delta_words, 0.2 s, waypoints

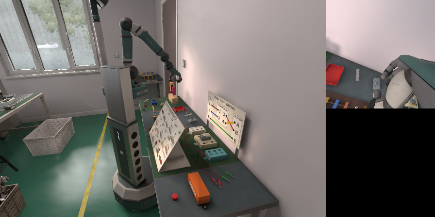R 89 343 1325, -15 98 14, 98 17 -9, 17, tips 17 24 106, 17 69 108, 6 44 74. Base. Camera 1491, -2 40 92, 100 4 0

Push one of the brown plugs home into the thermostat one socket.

R near 1 tipaway 0 open 1t500499500i500499500m500500501 B541495358
